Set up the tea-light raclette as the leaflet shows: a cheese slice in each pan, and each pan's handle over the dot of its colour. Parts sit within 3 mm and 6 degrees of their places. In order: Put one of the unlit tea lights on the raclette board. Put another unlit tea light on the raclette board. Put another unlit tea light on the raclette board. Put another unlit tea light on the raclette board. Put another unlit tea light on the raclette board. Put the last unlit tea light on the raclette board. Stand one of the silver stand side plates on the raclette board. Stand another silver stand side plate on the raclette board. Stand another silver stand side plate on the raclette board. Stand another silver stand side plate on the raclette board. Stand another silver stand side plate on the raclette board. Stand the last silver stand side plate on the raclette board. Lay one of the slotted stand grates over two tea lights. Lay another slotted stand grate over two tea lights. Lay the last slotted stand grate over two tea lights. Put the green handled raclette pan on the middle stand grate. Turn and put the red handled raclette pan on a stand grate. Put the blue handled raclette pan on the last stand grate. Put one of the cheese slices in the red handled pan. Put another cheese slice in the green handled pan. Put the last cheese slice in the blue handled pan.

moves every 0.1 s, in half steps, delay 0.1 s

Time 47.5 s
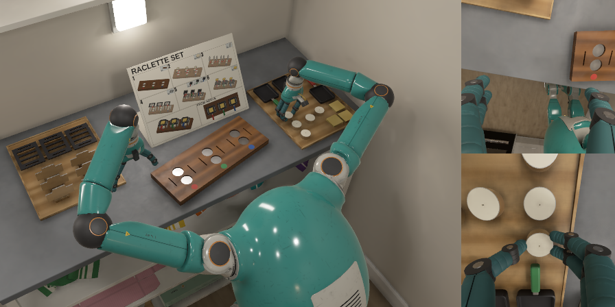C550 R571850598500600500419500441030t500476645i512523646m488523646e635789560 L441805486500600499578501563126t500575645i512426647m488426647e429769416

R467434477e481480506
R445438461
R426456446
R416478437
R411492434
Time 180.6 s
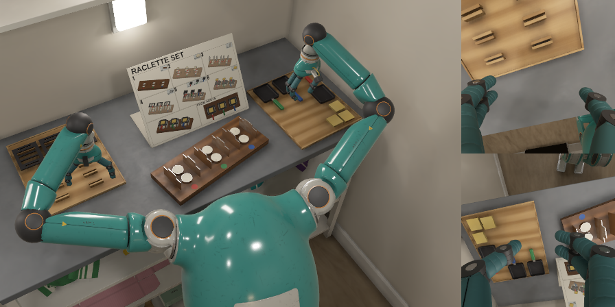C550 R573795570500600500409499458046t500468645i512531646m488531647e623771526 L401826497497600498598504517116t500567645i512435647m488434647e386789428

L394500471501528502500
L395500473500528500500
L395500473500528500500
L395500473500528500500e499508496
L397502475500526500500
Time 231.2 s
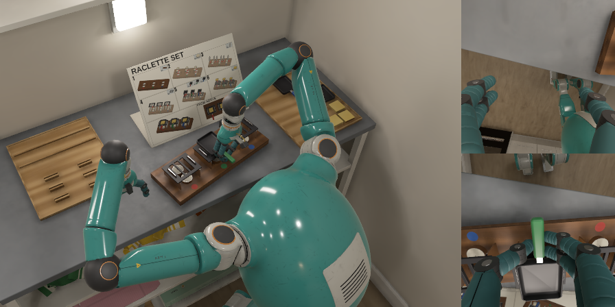C550 R511834532495600500426496433010t500487645i512514646m488514646e567768584 L438817465502600499573499568116t500567645i512434646m488435646e436786397

R500508500
R500504500
hold
hold
hold
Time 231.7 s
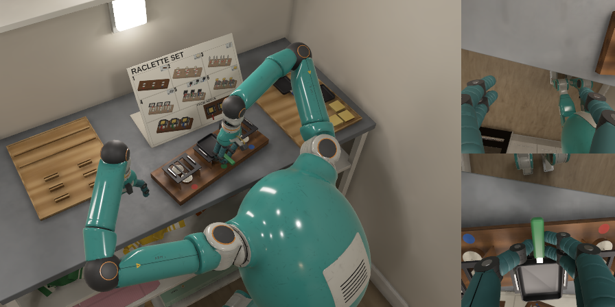C550 R511836532495600500426496432010t500487645i512514646m488514646e566769584 L438817465502600499573499568116t500567645i512434646m488435646e436786397

R500500500t500513494i500488495m500489495
Rt500500499i500499500m500499500
Rt500499500i500501500m500501500
Rt500498500i500503500m500503500
Rt500497500i500504500m500504500
Rt500493500i500507500m500507500
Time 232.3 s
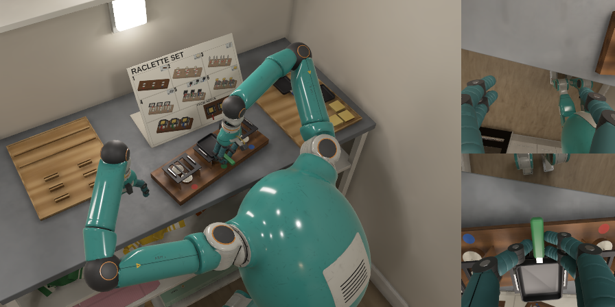C550 R511836532495600500426496432014t500484645i512516647m488516646e566769584 L438817465502600499573499568116t500567645i512434646m488435646e436786397

Rm500505500
Ri500504500
Ri500501500
hold
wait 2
R500488500e504488494
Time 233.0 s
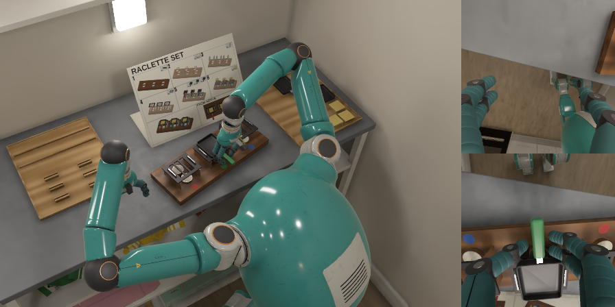C550 R511836532495600500426496432027t500478645i512522647m488522646e566769584 L438817465502600499573499568116t500567645i512434646m488435646e436786397

R502468499
R510456511500508500500
R523458531500520500500
R531468544500530500500
R534480548499536498500
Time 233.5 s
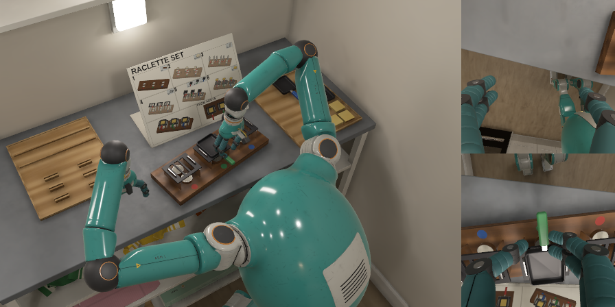C550 R513828535495600501422496438027t500478645i512522647m488522646e572766584 L438817465502600499573499568116t500567645i512434646m488435646e436786396

R533490544499536498500e549522516
R533494544500536500500
R534498546502538499500
R534498546501538497500
R534500546499536498500
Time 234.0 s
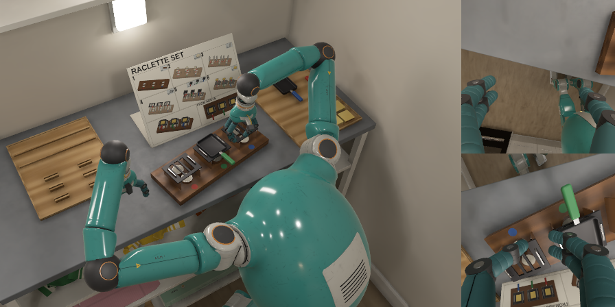C550 R523825547495600502405496468027t500478645i512522647m488522646e588771587 L438817465502600499573499568116t500567645i512434646m488435646e436786397

R534500546499536498500
R534500546500538500500
R532500546500538500500
R534500546500536500500
R534500546500536500500
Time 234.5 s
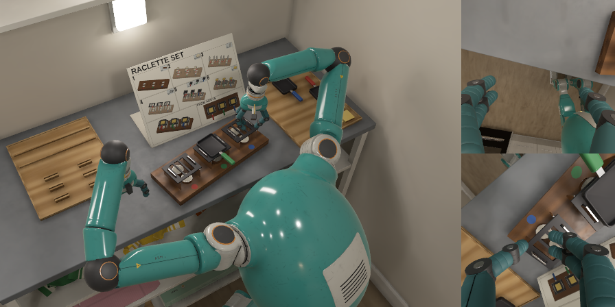C550 R532825560497600503400497503027t500478645i512522647m488522646e602776588 L438817465502600499573499568116t500567645i512434646m488435646e436786397

R534500546499536498500
R533500544499536498500
R533500544500536500500
R532500546500538500500
R534500546499538498500
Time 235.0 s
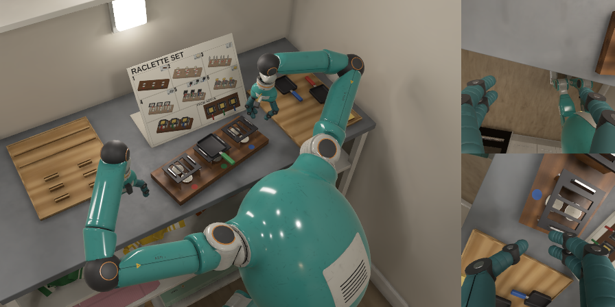C550 R542825572498600503407497537027t500478645i512522647m488522646e614782586 L438817465502600499573499568116t500567645i512434646m488435646e436786397

R534500546500536500500
R534500546500536500500
R534500546500536500500
R534500546502536499500
R534500546500538500500
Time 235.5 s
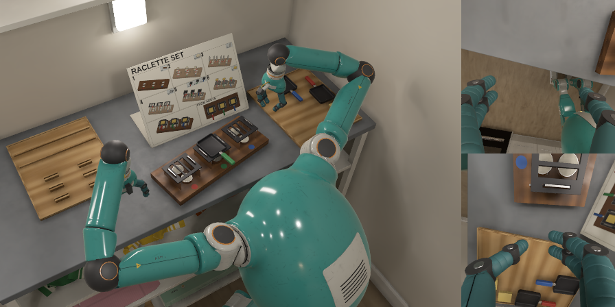C550 R551825585500600502426498567027t500478645i512522647m488522646e623786583 L438817465502600499573499568116t500567645i512434646m488435646e436786397

R534500546500538500500
R534500546500536500500
R531500544500536500500
R534500546500536500500
R534500546500536500500
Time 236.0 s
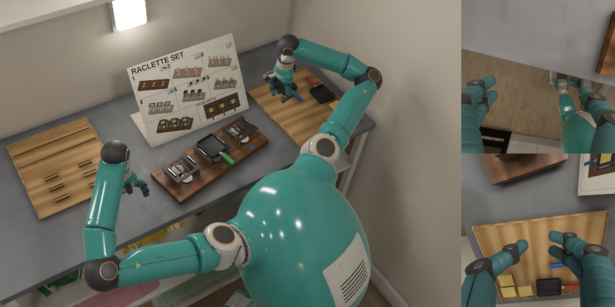C550 R560825597500600502454498589027t500478645i512522647m488522646e629789580 L438817465502600499573499568116t500567645i512434646m488435646e436786397

R534500546500538500500
R533500544500538500500
R534500546500536500500
R534498546500536500500e504510501
R534498546500536500500
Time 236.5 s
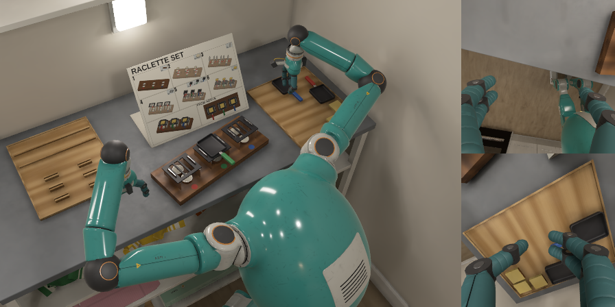C550 R570825610501600501487499599027t500478645i512522647m488522646e633790578 L438817465502600499573499568116t500567645i512434646m488435646e436786397

R531500544500536500500
R534502546500538500500
R533500544500536500500
R534500546500536500500
R534500546502536499500
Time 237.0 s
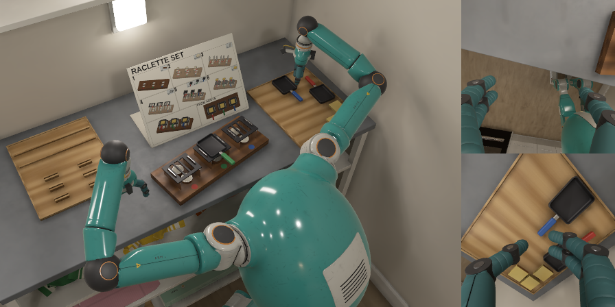C550 R579825622501600500522500597027t500478645i512522647m488522646e633792578 L438817465502600499573499568116t500567645i512434646m488435646e436786397

R533500544502536499500
R534502546500536500500
R532506546500536500500
R531510544500536500500
R533514544502538499500
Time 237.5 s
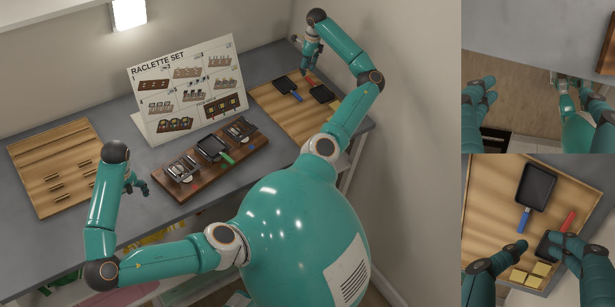C550 R588825635501600499554500584027t500478645i512522647m488522646e631791579 L438817465502600499573499568116t500567645i512434646m488435646e436786397

R530522541502536499500
R527530538501536502500
R523540531501536502500
R518548524502534499500
R511546515502524499500
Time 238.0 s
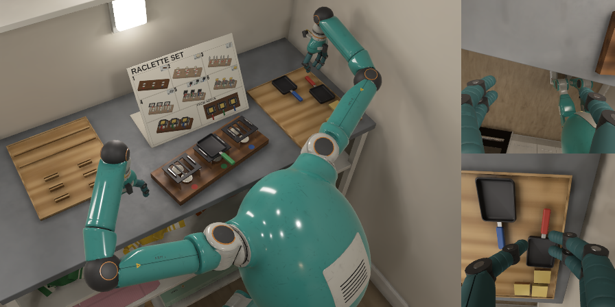C550 R597834646500600499582500557027t500478645i512522647m488522646e629791581 L438817465502600499573499568116t500567645i512434646m488435646e436786397

R504538507500514500500
R501526502500506500500
R500512500
hold
hold
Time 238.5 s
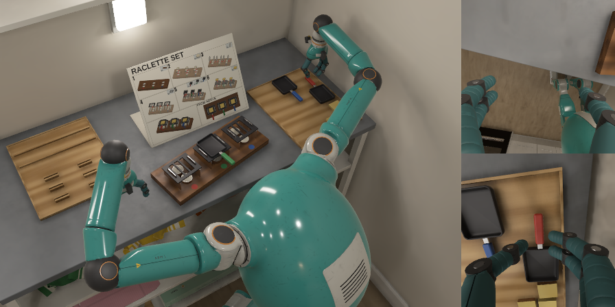C550 R598841648500600500587500549027t500478645i512522647m488522646e629791581 L438817465502600499573499568116t500567645i512434646m488435646e436786397

R504516501
R506532500501498502500
R506538498
R502534499
R500528500
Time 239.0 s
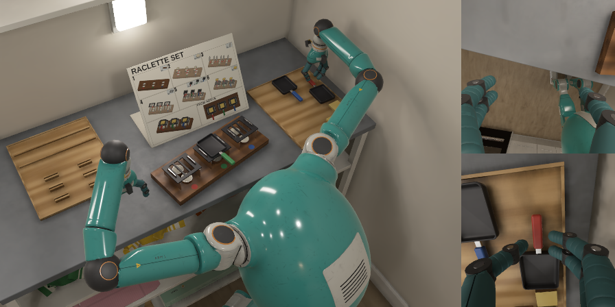C550 R599847648500600500587500550027t500478645i512522647m488522646e631792580 L438817465502600499573499568116t500567645i512434646m488435646e436786397

R498520501
R500510500
hold
hold
R500500500t500503500i500495499m500496500
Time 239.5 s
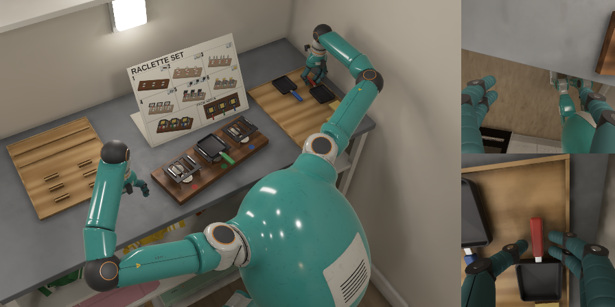C550 R599851648500600500587500550027t500478645i512522647m488522646e631792580 L438817465502600499573499568116t500567645i512434646m488435646e436786397

Rt500504500
R500502500i500495500m500495500
Rt500504500i500496500m500495500
Rt500504500i500496500m500495500
Rt500504500i500495500m500495500
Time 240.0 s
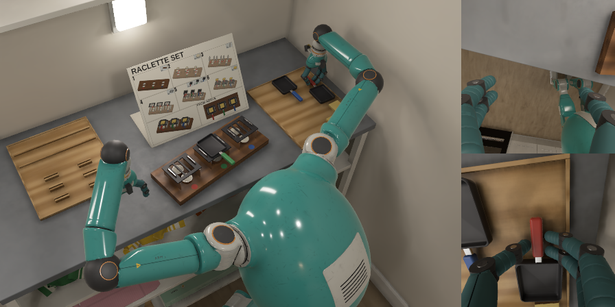C550 R599852648500600500587500550017t500482645i512516646m488516646e631792580 L438817465502600499573499568116t500567645i512434646m488435646e436786397

Rt500504500i500496500m500495500
Rt500504499i500497499m500497499
Rt500514493i500490495m500489495
Rt500524487i500482491m500482491
Rt500526485i500480490m500479490
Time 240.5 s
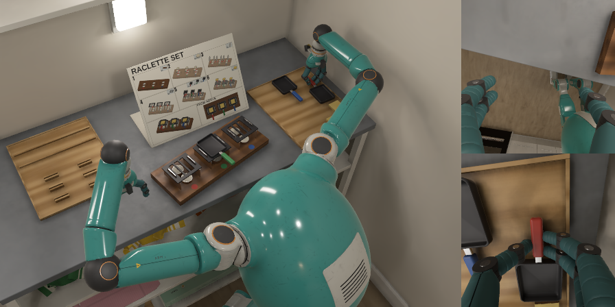C550 R599852648500600500587500550010t500486644i512513646m488513646e631792580 L438817465502600499573499568116t500567645i512434646m488435646e436786397

Ri500480491
hold
Rt500525487
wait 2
R500496500
R500476500
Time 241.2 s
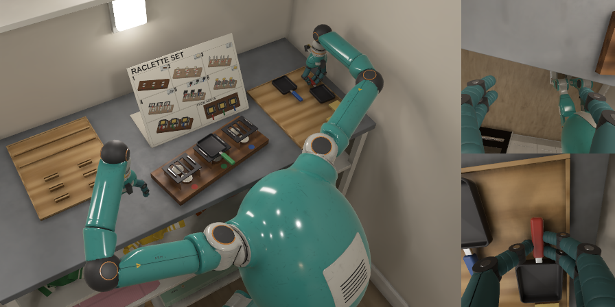C550 R599851648500600500587500550010t500486644i512513646m488513646e631792580 L438817465502600499573499568116t500567645i512434646m488435646e436786397

R500452500500498500500
R499432496500486500500
R496418493500474500500
R492416488500466500500
R490424482499464498500
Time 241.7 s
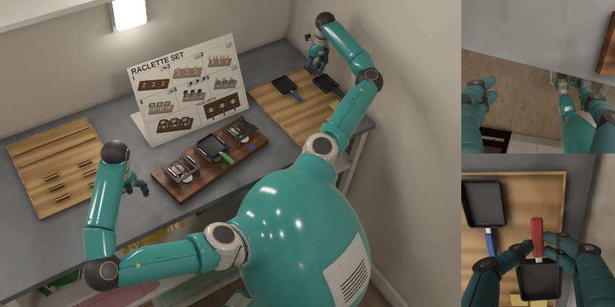C550 R598833646499600500577501564010t500486644i512513646m488513646e630790580 L438817465502600499573499568116t500567645i512434646m488435646e436786397

R485430473499462498500
R479436463500462500500
R474448452500462500500
R467458443499462498500
R462474436499462498500
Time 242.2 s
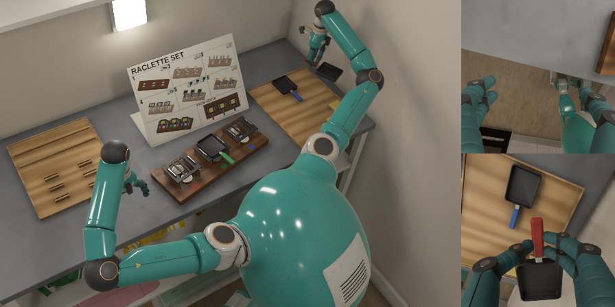C550 R592818637499600501552500585010t500486644i512513646m488513646e630789579 L438817465502600499573499568116t500567645i512434646m488435646e436786397

R459488433497462499500
R459496433498462501500
R456500435498462501500
R452500436498462501500
R450500438498462501500
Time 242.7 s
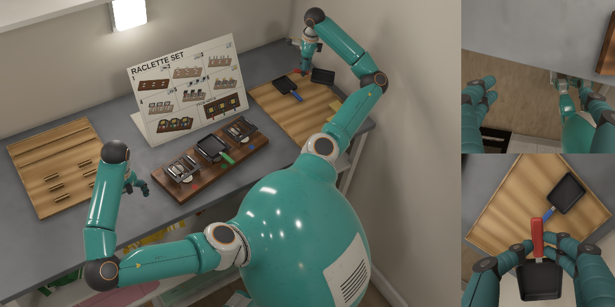C550 R579815617500600500515500599010t500486644i512513646m488513646e634790577 L438817465502600499573499568116t500567645i512434646m488435646e436786397

R447500440498462501500
R445500442498462501500
R442500443500462500500
R442500445500462500500
R442500445498462501500
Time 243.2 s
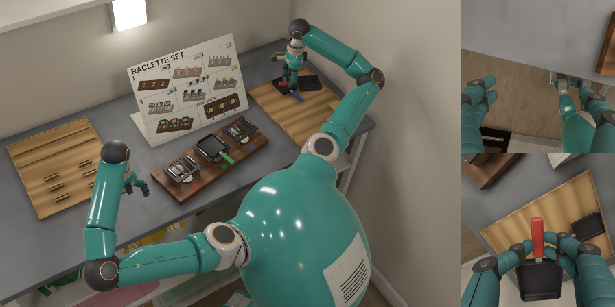C550 R566815603500600500482499598010t500486644i512513646m488513646e631788579 L438817465502600499573499568116t500567645i512434646m488435646e436786397

R441500448498462501500
R440500450500462500500
R440500450500462500500e456482519
R440498450498464501500e453480517
R443498455500468500500e452480515
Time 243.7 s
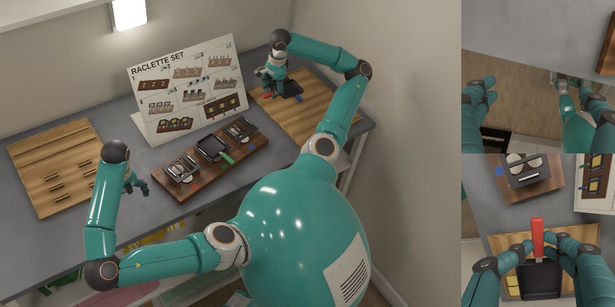C550 R548815587500600500445500584010t500486644i512513646m488513646e618784585 L438817465502600499573499568116t500567645i512434646m488435646e436786397

R452502463500476500500t500524488m500478490e456484512
R464500472500484500500
R480500485
R494498496498498501500
R500500500
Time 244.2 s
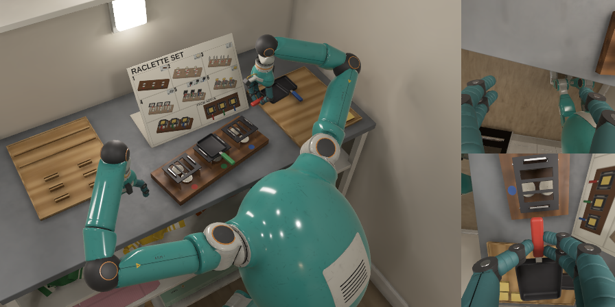C550 R540815581500600500434500576010t500486644i512513646m488513646e610781587 L438817465502600499573499568116t500567645i512434646m488435646e436786397

hold
B500501499
B496505493
B491513481
B485521469
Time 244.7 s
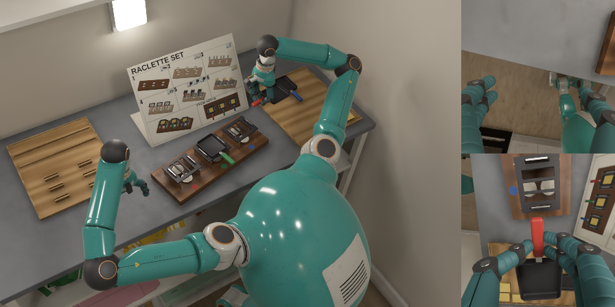C550 R541816580500600499436501577010t500486644i512513646m488513646e611781586 L438817466502600499574499567116t500567645i512434646m488435646e436786397

R500496494502500499500 B482526463
B482526464
B486521470
B491514480
hold
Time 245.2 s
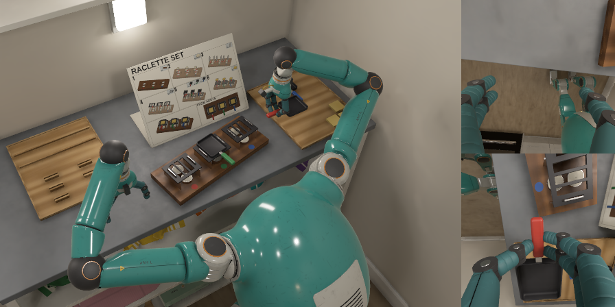C550 R554815566500600500446500584010t500486644i512513646m488513646e624781564 L437817465502600499582499557116t500567645i512434646m488435646e427786398

hold
hold
hold
hold
hold
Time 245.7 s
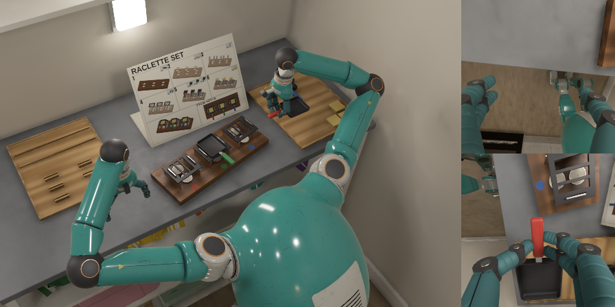C550 R554815566500600500446500584010t500486644i512513646m488513646e625781562 L437817466502600498582499557116t500567645i512434646m488435646e426786398

hold
R483502487500492500500
R465504471500484500500
R456506462502474499500
R452506457502466499500
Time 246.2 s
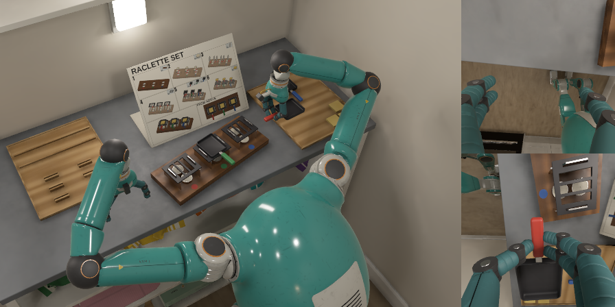C550 R550816562500600500439500580010t500486644i512513646m488513646e622780563 L437817466502600498582499557116t500567645i512434646m488435646e426786398

R450504457500462500500
R451504459500462500500
R451506459500462500500
R453506459502464499500e449484506
R453506459501464502500
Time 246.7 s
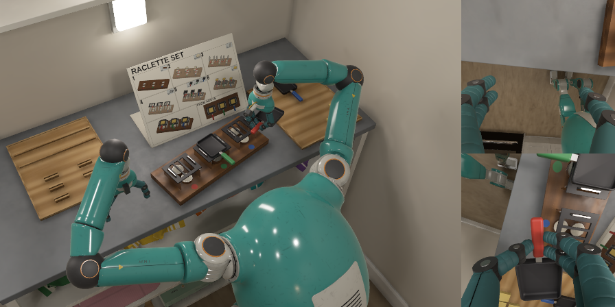C550 R536818550500600501415500553010t500486644i512513646m488513646e608777567 L437817466502600498582499557116t500567645i512434646m488435646e426786398

R453504459501462502500
R451506459500462500500
R451506459500464500500
R451506459501464502500
R451504459503462501500
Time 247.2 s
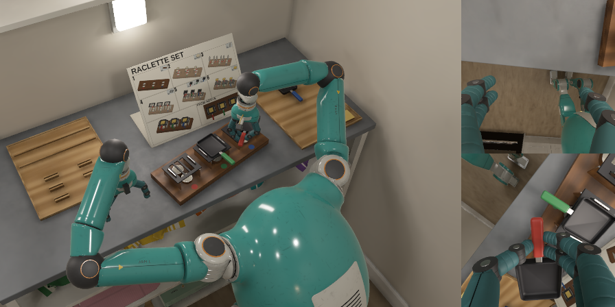C550 R523819539500600501402499521010t500486644i512513646m488513646e592774568 L437817466502600498582499557116t500567645i512434646m488435646e425787398

R453504459503462501500e441490492
R453506459501462502500
R453506459501464502500
R451506459500464500500
R451506459500464500500m500478489
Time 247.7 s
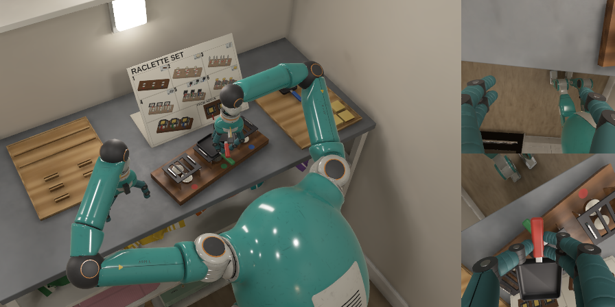C550 R510821528498600502401498485010t500486644i512513646m488513646e575773566 L437817466502600498582499557116t500567645i512434646m488435646e425786398

R453506459501462502500
R453506459501462502500e445500480
R453508459501462502500
R453510459501464502500
R453514460501464502500
